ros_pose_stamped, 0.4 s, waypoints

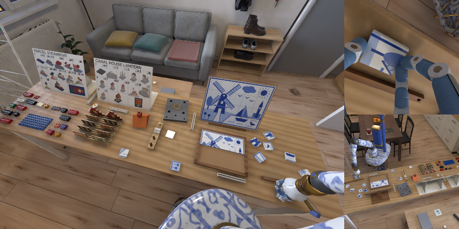R 430 -102 20, 1 -1 -100, -51 86 -2, 33, tips 0 -59 148, 6 4 146, -6 4 146. Base. Head 45 54. Camera -7 202 790, 42 42 -81, 71 -71 0
pose: {position: {x: 0.4301, y: -0.1021, z: 0.0198}, orientation: {x: -0.262, y: 0.965, z: -0.008, w: 0.001}}
gripper: {position: 0.0328}
thumb: {thumb_x: 0.0000, thumb_y: -0.0587, thumb_z: 0.1484}
index: {index_x: 0.0063, index_y: 0.0038, index_z: 0.1462}
middle: {middle_x: -0.0062, middle_y: 0.0036, middle_z: 0.1461}
base: {forward: 0.0000, left: 0.0000, turn_left: 0.000}
head: {pan: 0.785, tilt: 0.936}

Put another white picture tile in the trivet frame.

pose: {position: {x: 0.4109, y: -0.0203, z: 0.0569}, orientation: {x: -0.125, y: 0.992, z: -0.008, w: 0.004}}
gripper: {position: 0.0179}
thumb: {thumb_x: 0.0000, thumb_y: -0.0541, thumb_z: 0.1493}
index: {index_x: 0.0017, index_y: 0.0011, index_z: 0.1437}
middle: {middle_x: -0.0016, middle_y: 0.0012, middle_z: 0.1440}
base: {forward: -0.0001, left: -0.0001, turn_left: 0.000}
